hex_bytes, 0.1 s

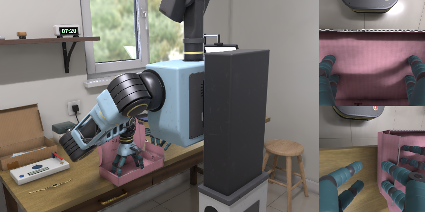R -15 518 1272, -30 91 -28, -67 -41 -62, 29, tips 19 -22 131, 19 23 132, -19 24 131, -19 -22 131. L -152 571 1133, 0 100 0, -73 0 -68, 112, tips 19 66 131, 19 -66 131, -19 -66 131, -19 66 131. Base. Camera 584, -1 25 97, 100 3 0

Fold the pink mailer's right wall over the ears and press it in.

800800800800800800BE18008008008008008008007EF7FD800800800800800800800800800187800800800800800800800800800800800800800800800
